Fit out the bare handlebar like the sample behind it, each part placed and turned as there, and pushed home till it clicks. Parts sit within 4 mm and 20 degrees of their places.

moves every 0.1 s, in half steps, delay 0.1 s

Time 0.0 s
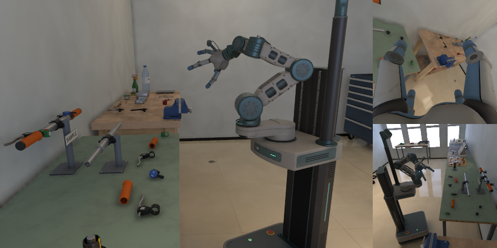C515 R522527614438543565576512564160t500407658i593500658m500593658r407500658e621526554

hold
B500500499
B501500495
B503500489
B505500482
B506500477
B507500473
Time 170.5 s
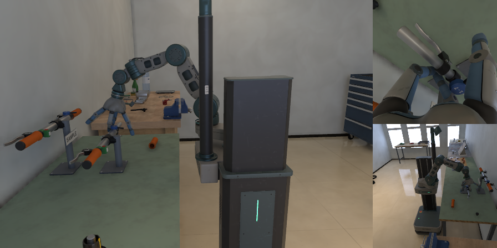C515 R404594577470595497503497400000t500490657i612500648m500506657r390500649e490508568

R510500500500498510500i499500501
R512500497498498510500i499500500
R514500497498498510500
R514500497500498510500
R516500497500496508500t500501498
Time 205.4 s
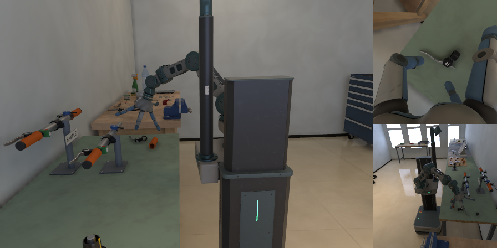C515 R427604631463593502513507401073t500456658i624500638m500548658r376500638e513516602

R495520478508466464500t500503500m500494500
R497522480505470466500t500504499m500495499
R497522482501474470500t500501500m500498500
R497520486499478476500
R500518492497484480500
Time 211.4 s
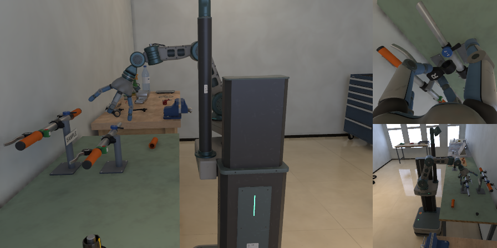C515 R410567569447585493518502402023t500480656i597500656m500522657r403500656e515504582

Rt500535475m500446445 B558499491
B559499490
B556500492
B550500494
B542500494
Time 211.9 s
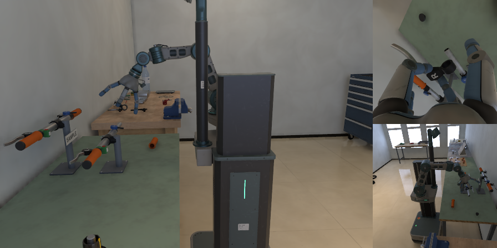C515 R411567606447585494515502401023t500479656i597500656m500522657r403500656e516504615

B530500495
B517500497
hold
hold
hold
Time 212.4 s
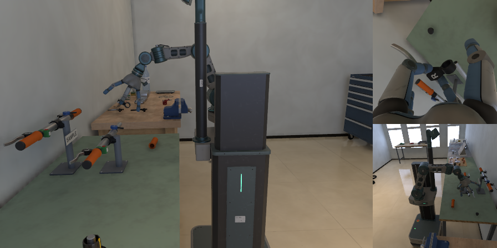C515 R411567619447585495514502401023t500479656i597500656m500522657r403500656e517504630

hold
hold
hold
R492518499
R482538500
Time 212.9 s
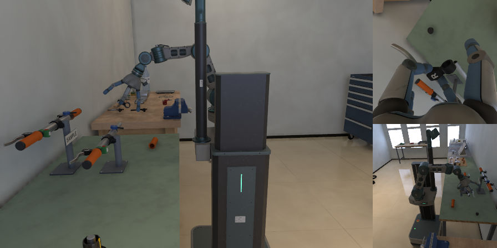C515 R411567619447585495514502401023t500479656i597500656m500522657r403500656e517504629

R474556497500498502500
R471566491m500446444
R472570483500498502500
R476566476
R483550474
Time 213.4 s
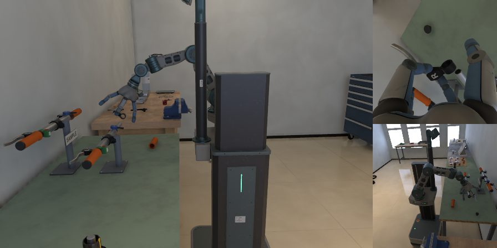C515 R404584616447584494515502401023t500479656i597500656m500522657r403500656e509508628

R493532475
R498516482
hold
hold
hold
hold
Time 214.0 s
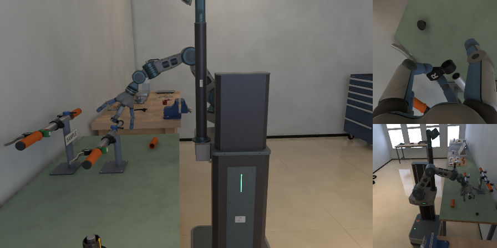C515 R402590612446584494515503401023t500479656i597500656m500522657r403500656e504510626

hold
R502498502
hold
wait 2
R500498484
R503498470502500502500
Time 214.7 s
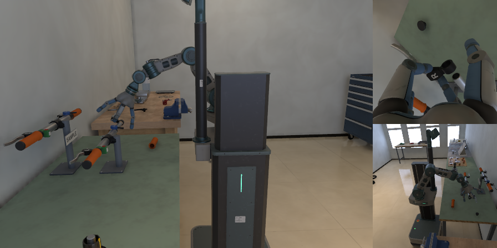C515 R402590612446584494515503401023t500479656i597500656m500522657r403500656e504510626

R503500466t500535476m500446443
R503498472
R498500484
R497502490
R497502494
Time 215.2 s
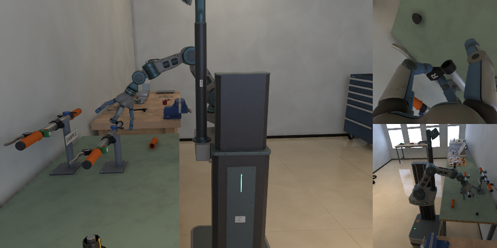C515 R402590605446584495515504401023t500479656i597500656m500522657r403500656e504510622

R499498494
R502498496
hold
hold
hold
R500500480496502498500
